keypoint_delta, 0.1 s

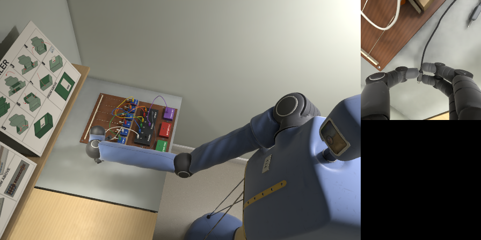R -295 1511 724, -15 99 4, 54 12 -83, 4, tips 0 -15 158, 15 11 160, -15 12 160. Base. Camera 1557, 10 83 55, 99 -12 0

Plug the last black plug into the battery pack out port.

R528471496465488508464493520t500504498i500497498m500496498 B500500500
